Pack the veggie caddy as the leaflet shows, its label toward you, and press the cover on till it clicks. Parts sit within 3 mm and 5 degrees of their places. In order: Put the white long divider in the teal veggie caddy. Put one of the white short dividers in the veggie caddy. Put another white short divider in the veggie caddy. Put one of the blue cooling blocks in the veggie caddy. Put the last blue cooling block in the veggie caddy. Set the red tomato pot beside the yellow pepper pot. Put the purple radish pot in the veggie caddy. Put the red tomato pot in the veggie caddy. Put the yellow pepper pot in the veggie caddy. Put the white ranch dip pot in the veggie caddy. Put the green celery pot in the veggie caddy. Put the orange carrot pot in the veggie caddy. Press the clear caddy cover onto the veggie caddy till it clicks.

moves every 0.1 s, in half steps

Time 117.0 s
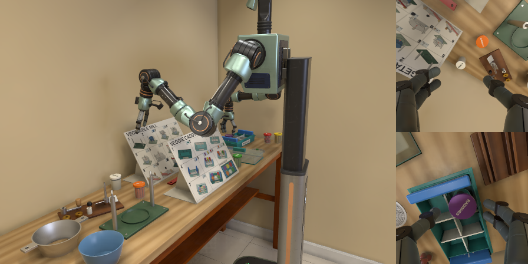C515 R553639771499600502439498580071t500455645i512544647m488544647e619564727 L435584595473595514494513401071t500544645i512456647m488456647e506573552

R457448435497494499500
R437470409497492499500
R426484398499492498500
R425480401500494500500
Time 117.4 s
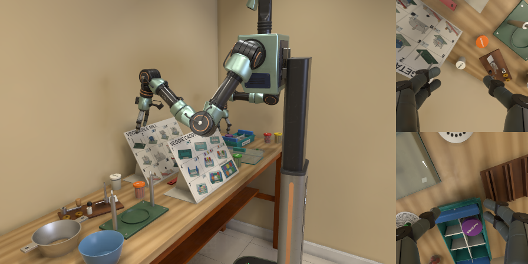C515 R540633753500600501435499576071t500455645i512544647m488544647e614571721 L435584595473595514494513401071t500544645i512456647m488456647e506574552

R436476418
R456478442501500502500
R475484464
hold
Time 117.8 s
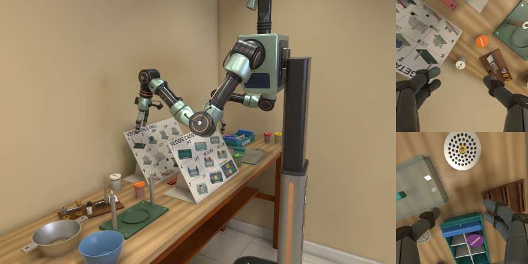C515 R532629742499600501435498576071t500455645i512544647m488544647e606578712 L434584594473595514494513401071t500544645i512456647m488456647e506573552

hold
hold
hold
B500499497
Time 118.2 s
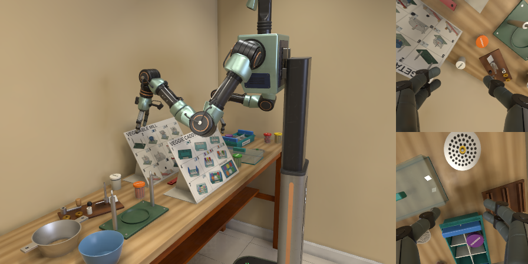C515 R532629742499600501435499576071t500455645i512544647m488544647e606578711 L434584595473595514494513401071t500544645i512456647m488456647e506573552

B500495487
B500488472
B501482457
B501477444
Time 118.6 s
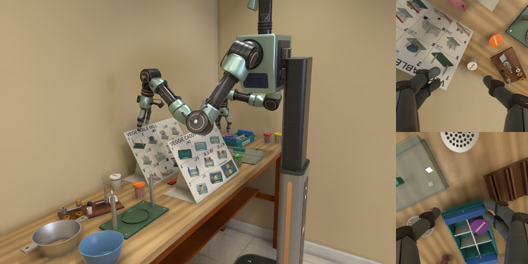C515 R545629751500600502442498581071t500455645i512544647m488544647e614578714 L435584612474595517485513402071t500545645i512456647m488456647e504573562

B500473434
B500469427
B500468424
B500468423
